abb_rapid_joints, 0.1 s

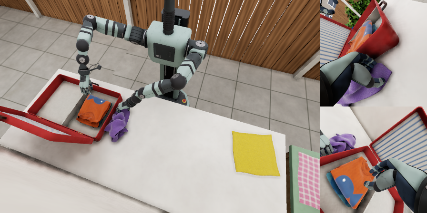R joints 148 69 39 105 55 -5 -66, 505 -370 193, 1 1 -100, 98 19 1, 26, tips 13 20 105, 18 59 105, 4 59 105, -11 59 102. L joints 96 -5 60 76 23 1 -70, 486 -177 16, 3 -6 -100, -38 92 -7, 44, tips 12 -11 104, 18 -67 105, 3 -67 106, -11 -68 102. Torso joints 688. Base. Camera 933 254 1082, -46 -16 -87, -33 94 0
T_ROB_R: MoveAbsJ [147.9,69.3,39.4,105.2,54.5,-5.4,-65.8], vmax, fine, tool0;
T_ROB_R: g_MoveTo 25.9;
T_ROB_R: Set_thumb [12.6,20.2,104.6];
T_ROB_R: Set_index [17.7,58.6,105.5];
T_ROB_R: Set_middle [3.7,58.8,105.1];
T_ROB_R: Set_ring [-10.6,59.3,102.3];
T_ROB_L: MoveAbsJ [95.5,-5.3,60.4,75.9,22.6,0.7,-70.3], vmax, fine, tool0;
T_ROB_L: g_MoveTo 43.6;
T_ROB_L: Set_thumb [12.1,-10.9,104.0];
T_ROB_L: Set_index [17.6,-66.9,105.3];
T_ROB_L: Set_middle [3.2,-67.5,105.7];
T_ROB_L: Set_ring [-10.8,-67.5,102.0];
Set_torso [687.9];
Set_base [0.0,0.0,0.0];

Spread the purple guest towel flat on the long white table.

T_ROB_R: MoveAbsJ [147.8,69.3,39.4,105.0,54.4,-5.4,-65.8], vmax, fine, tool0;
T_ROB_R: g_MoveTo 25.7;
T_ROB_R: Set_thumb [12.7,19.9,104.6];
T_ROB_R: Set_index [17.6,58.3,105.9];
T_ROB_R: Set_middle [3.7,58.5,105.2];
T_ROB_R: Set_ring [-10.6,59.2,102.3];
T_ROB_L: MoveAbsJ [95.3,-5.3,60.2,75.9,22.5,0.8,-70.3], vmax, fine, tool0;
T_ROB_L: g_MoveTo 43.3;
T_ROB_L: Set_thumb [13.0,-11.9,105.0];
T_ROB_L: Set_index [18.0,-67.3,105.3];
T_ROB_L: Set_middle [3.3,-67.5,105.6];
T_ROB_L: Set_ring [-10.8,-67.2,102.1];
Set_base [0.0,-0.1,0.0];
